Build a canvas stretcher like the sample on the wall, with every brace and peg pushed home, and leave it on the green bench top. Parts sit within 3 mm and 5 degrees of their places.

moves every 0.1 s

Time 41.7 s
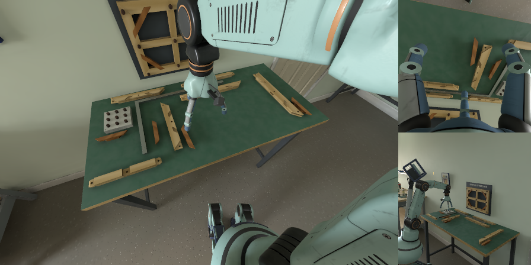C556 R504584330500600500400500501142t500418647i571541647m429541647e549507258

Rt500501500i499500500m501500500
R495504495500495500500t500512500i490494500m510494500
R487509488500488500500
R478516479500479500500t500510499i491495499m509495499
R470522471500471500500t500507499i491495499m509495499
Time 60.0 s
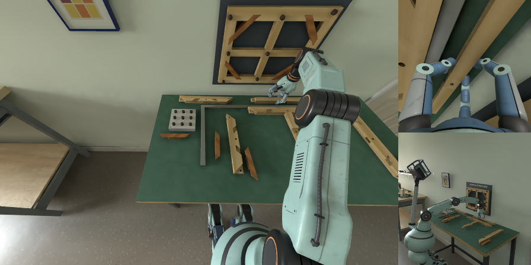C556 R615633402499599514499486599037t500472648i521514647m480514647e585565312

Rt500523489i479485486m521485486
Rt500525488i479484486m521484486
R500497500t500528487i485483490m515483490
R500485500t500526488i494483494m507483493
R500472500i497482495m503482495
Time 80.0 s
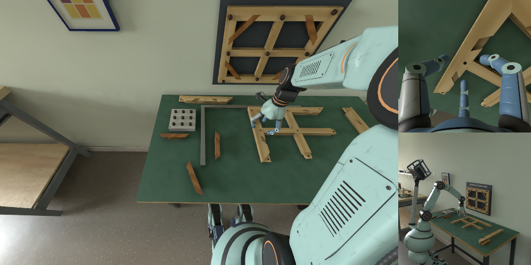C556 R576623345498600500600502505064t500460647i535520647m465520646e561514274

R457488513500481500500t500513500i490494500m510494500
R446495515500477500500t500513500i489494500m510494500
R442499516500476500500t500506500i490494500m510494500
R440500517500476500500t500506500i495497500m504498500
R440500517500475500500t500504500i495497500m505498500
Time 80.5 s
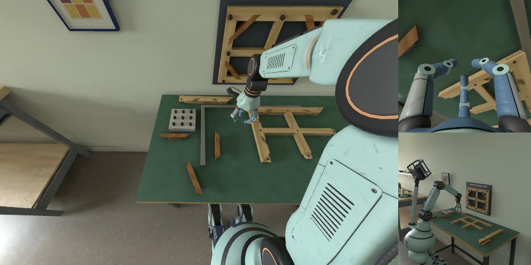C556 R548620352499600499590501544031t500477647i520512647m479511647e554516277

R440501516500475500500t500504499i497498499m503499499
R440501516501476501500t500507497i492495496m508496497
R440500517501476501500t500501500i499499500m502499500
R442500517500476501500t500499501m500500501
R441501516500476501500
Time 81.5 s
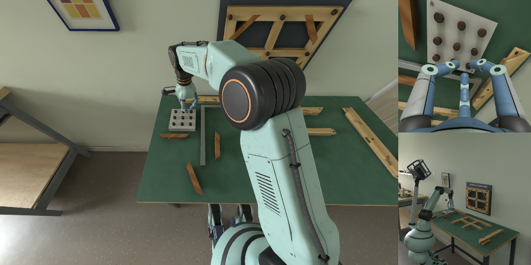C556 R484620370500600499519501598023t500481647i517510647m483510646e526539297

R459510511501483501500
R474510507501489500500
R488506504501494500500
hold
R500500500
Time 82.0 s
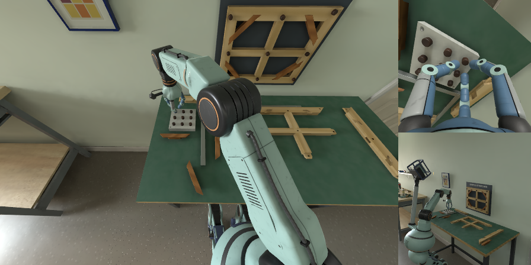C556 R471624373500600500500500600023t500481647i517510647m483510646e517549301

hold
R500501500
R498505500
R497510500
R497512500
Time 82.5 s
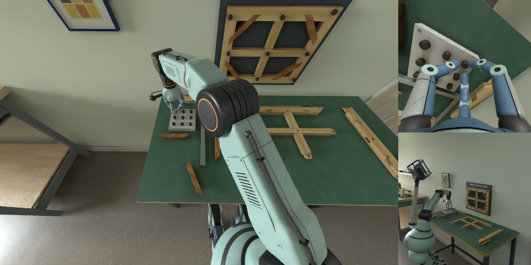C556 R471627373500600500500500600023t500481647i517510647m483510646e517550301

R499510500t500506500i495497500m504497500
R500506500
Rt500506500m504497500
R500501500t500501499m501500499
Rt500505497i493496496m507496496
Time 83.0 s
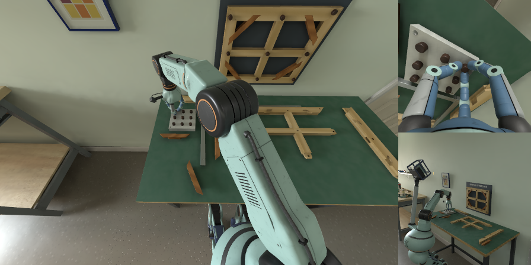C556 R470629373500600500500500600014t500486647i513507647m486508646e517551302

Rt500510495i487493493m512493493
R500499500t500512494i484491490m515491491
R500487500t500512494
R501474500
R508471500
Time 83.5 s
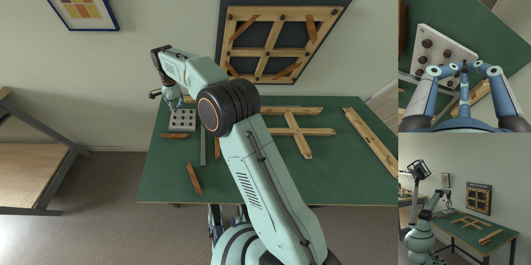C556 R471622373500600501500499600011t500487646i511506646m488507645e517549301

R517475501
R535483502
R552491502
R561496502
R565498502
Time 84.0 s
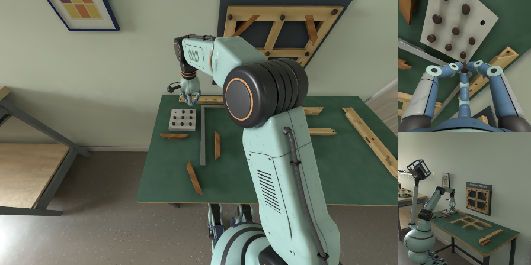C556 R495616374500600501500499600011t500487646i511506646m488507645e529537297

R563500502
R564500502
R564500502
R563499502
R564500502
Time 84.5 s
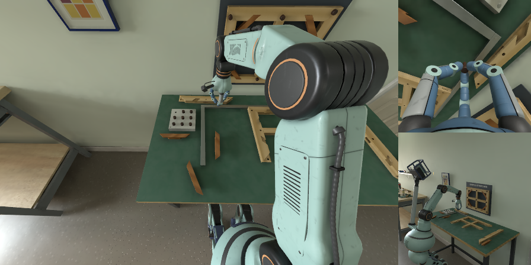C556 R530616375499600501500499600011t500487646i511506646m488507645e545529294

R564500502
R564500502
R565501502
R561506502
R557512502
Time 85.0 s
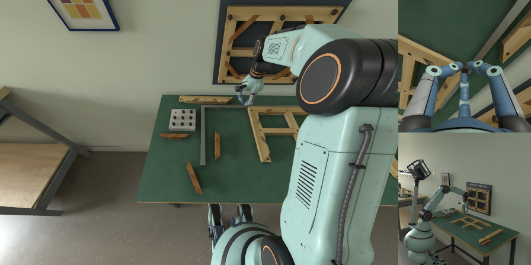C556 R564617377499600501500499600011t500487646i511506646m488507645e558529294

R541515501
R527516501
R511510500
R503503500
R500500500
hold
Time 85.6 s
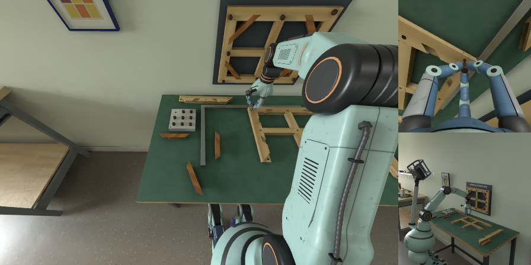C556 R574623377500600501500499600011t500487646i511506646m488507645e563531296

hold
R501501499503500503500
R502503498505500507500
R503508497505500507500
R502512499504500504500
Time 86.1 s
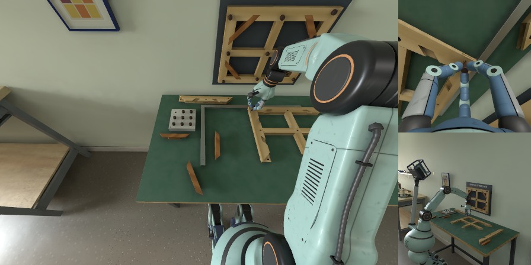C556 R574625376492599507501493600011t500487646i511506646m488507645e565529294

R499511501501500501500
R498507501498500498500
R498505502496500496500
R497505502495500495500
R497505502496500495500
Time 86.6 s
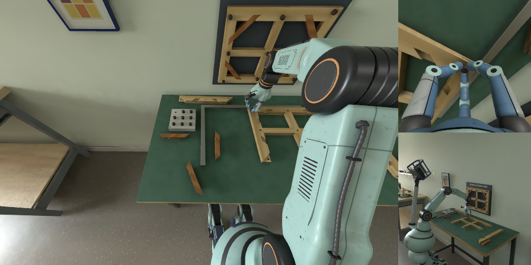C556 R573629377498600501500499600011t500487646i511506646m488507645e564532297

R498504502498500496500t500509496i489494494m511493494
R499501501499500498500t500503498i496498498m504498498
Rt500499500i501501500m499501500
R500499500t500497500i503502500m497502500
R500496500t500495500i504502500m496502500
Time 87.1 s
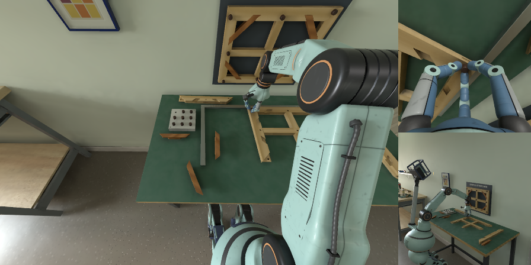C556 R573629377500600500500500600016t500485646i513508646m485508646e563534298

R500486500t500491500i508504500m493504500
R499476500t500496500i503502500m498501500
R490473500m500500501
R477478499i499500501
R459486498
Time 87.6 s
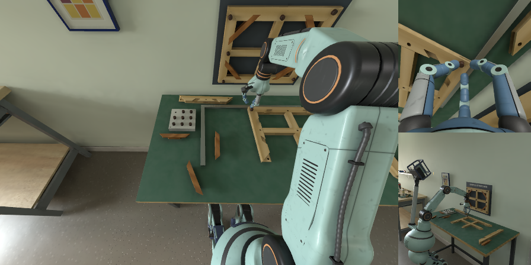C556 R566618377500600500500500600024t500480646i517510646m482510647e561530295

R444493498
R436498497t500500501
R435500497
R436500498
R434500498
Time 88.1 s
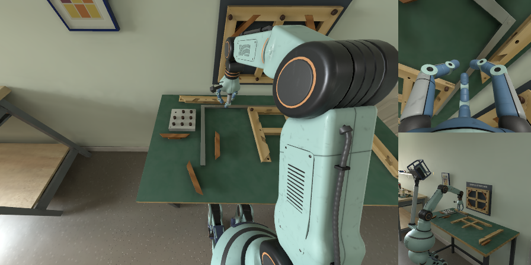C556 R532617375501600500500500600024t500480647i517510647m483510647e548529294

R435500497
R435501497
R436500497
R437502498
R439507498
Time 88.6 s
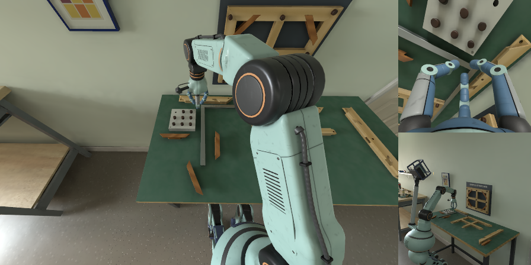C556 R497617374501600500500500600024t500480647i517510647m483510647e533535297

R444512498
R457516498
R473516498
R488510499
R497503500
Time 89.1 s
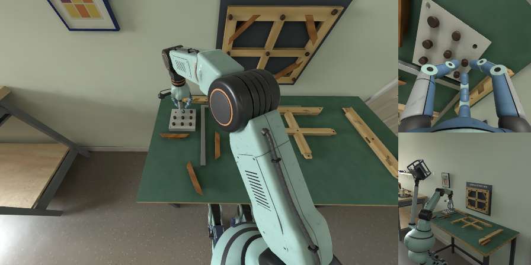C556 R481624373501600500500500600024t500480647i517510647m483510647e523544300

hold
hold
R501506501
R501511501
R500513500
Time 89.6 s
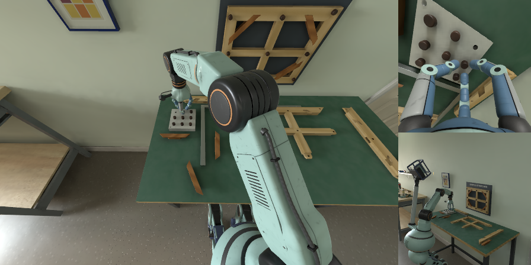C556 R481627373500600500500500600024t500480647i517510647m483510647e523544300

R500510500t500506500i495497500m505498500
R500506500
Rt500506500i495497500m505497500
Rt500503499i497498499m503498499
Rt500507496i491495495m509495495
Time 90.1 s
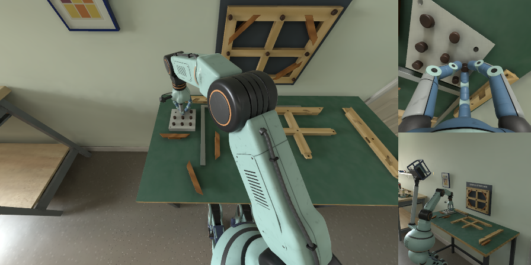C556 R481629373500600500500500600013t500486647i513507647m487508647e523545301

Rt500512494i486492491m514492491
R500499500i486492491
R500487500t500512494i485491491m514491491
R501475500m515491491
R507471498
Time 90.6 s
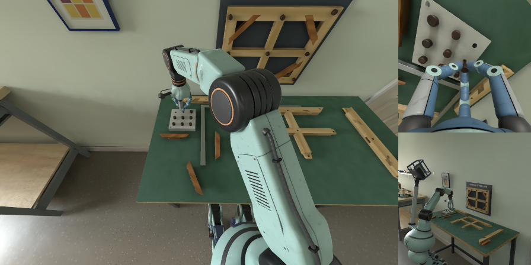C556 R481622373500600500500500600011t500487646i511507646m488507646e523543300

R515475495
R532483491
R548491486
R557496483
R559498482
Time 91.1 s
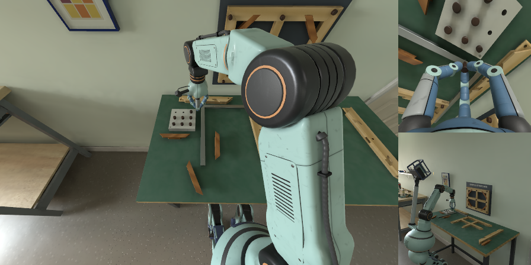C556 R504616366500600500500500600011t500487646i511507646m489507646e535529292

R560499482
R560500482
R559500482
R559499482
R560499482
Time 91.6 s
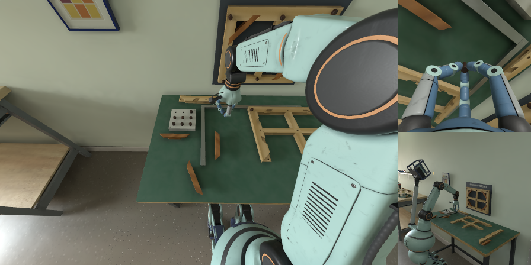C556 R537616356499600500500500600011t500487646i511507646m489507646e549518280

R560500482
R560500482
R561501482
R557506483
R552512484
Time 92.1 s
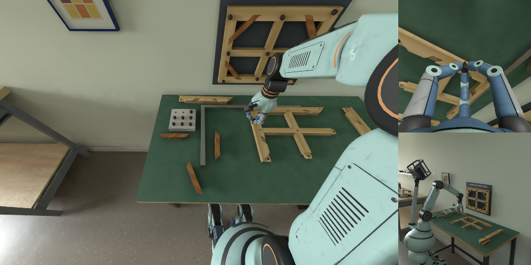C556 R568618347499600500500500600011t500487646i511507646m489507646e558513272

R539515488
R524515493
R511510497
R503504499
hold
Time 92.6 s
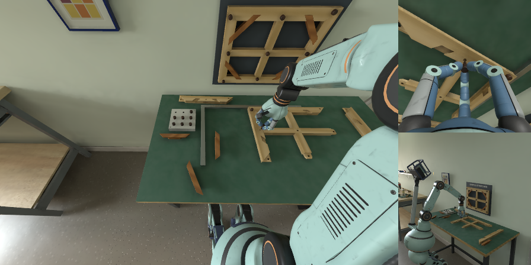C556 R578623344500600500500500600011t500487646i511507646m489507646e561514273

hold
hold
R500505500
R499511500
R499512500
R500511500
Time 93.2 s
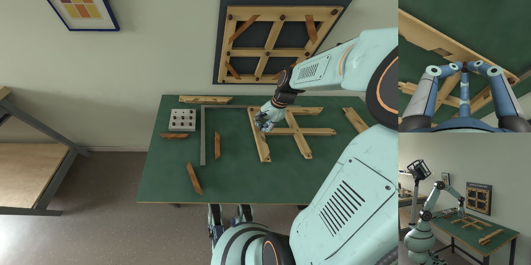C556 R577626344500600500500500600011t500487646i511507646m489507646e562515275

R500510500
R499508500t500509495i489493494m511494494
R499504500t500503498i496498498m504498498
Rt500499500i501501500m499500500
R500499500t500497500i503502500m497501500
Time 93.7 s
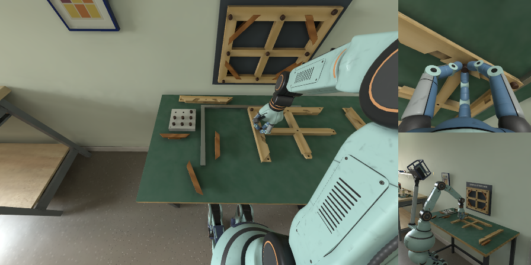C556 R577630344500600500500500600013t500486646i512507646m488507646e562516276

R500496500t500495500i504502500m496502500
R500486500t500491500i508504500m492504500
R498475500t500496500i503501500m497502500
R489473502
R476478504
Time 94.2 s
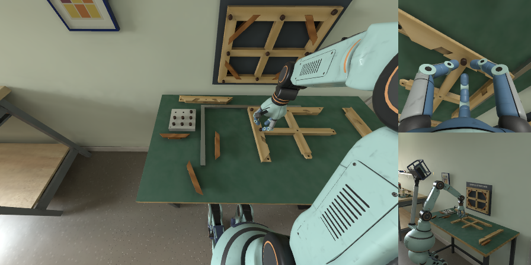C556 R575621345500600500500500600026t500479646i518510646m482510646e560513272

R458487508i499500501m501500501
R443494511t500501501
R437499511
R435500512
R435500512
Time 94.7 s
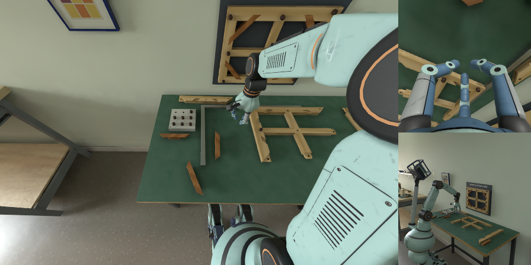C556 R546617349501600500500500600024t500480647i517510647m483510647e553514274

R435500512
R436500511
R435501511
R434501512
R436501512
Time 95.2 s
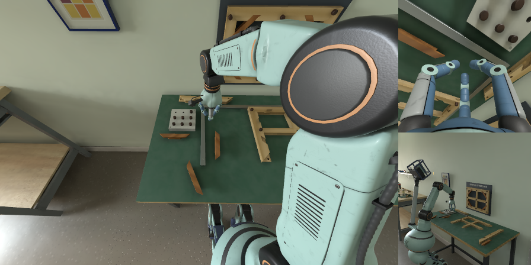C556 R511617355501600500500500600024t500480647i517510647m483510647e541521282

R436501511
R435502511
R438507511
R443513510
R457517508
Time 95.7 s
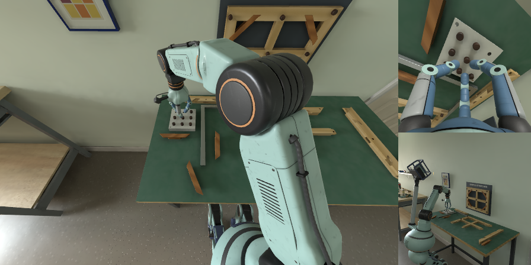C556 R478619361501600499500501600024t500480647i517510647m483510647e524535292

R473517505
R488511502
hold
R500500500501500501500
hold
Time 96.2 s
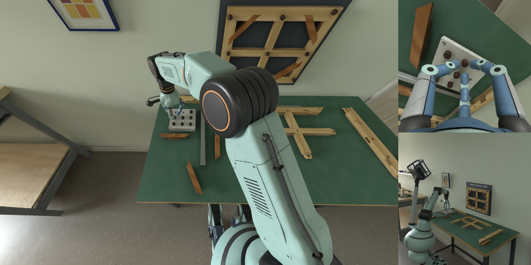C556 R470624362500600500500500600024t500480647i517510647m483510647e519540295

hold
R501505501
R501510501
R501512500
R500510500t500506500i495497500m505497500
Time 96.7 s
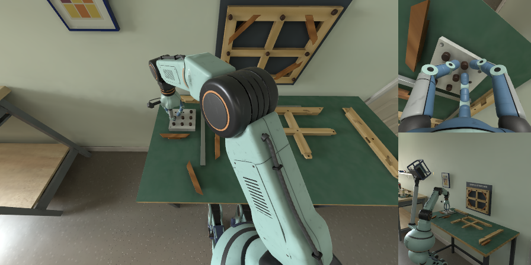C556 R471628362500600500500500600024t500480647i517510647m483510647e519540295

R500506500
Rt500506500i495497500m505497500
Rt500504499i496497498m504497498
Rt500508496i490494494m510494494
Rt500511494i486491491m514491491
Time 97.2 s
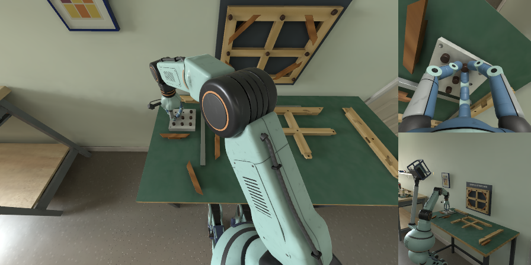C556 R471629362500600500500500600012t500487647i512507647m488507647e519541295

R500499501t500510495i488493493m512493493
R500488501t500510495i488493493m512493493
R501476500t500511494i487493492m513492492
R506471499i486492492
R515475498
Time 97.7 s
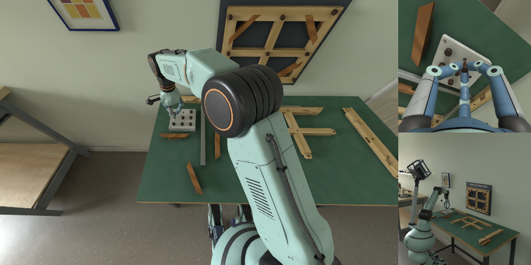C556 R472621362500600501500499600011t500487646i512507646m488507646e520538294

R533483496t500511494m515491491
R549490494t500512494i485491491
R559495493
R561499493
R561500492
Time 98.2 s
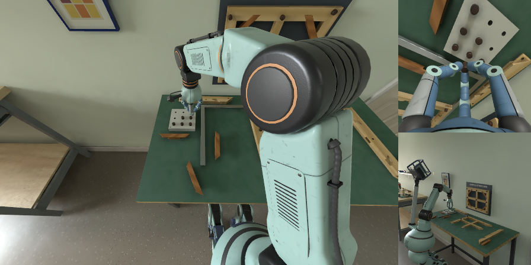C556 R497616360499600501500499600011t500487646i512507646m488507646e535525287

R561500492
R562499492
R562499493
R562500493
R561500492
